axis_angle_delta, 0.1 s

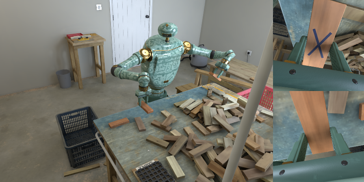R 472 -457 121, 0 0 -100, 0 -100 0, 46. L 488 290 190, -1 -59 -81, 100 0 -1, 46. Base. Camera 1551 -1138 935, -76 44 -48, 50 87 0

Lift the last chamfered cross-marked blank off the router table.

right position: 0.0 0.0 0.0; gripper: 3.6
left position: 0.0 0.0 0.0; rotation: -0.29 0.45 -0.85 0.1; gripper: 3.6
base: 0.0 0.0 0.0
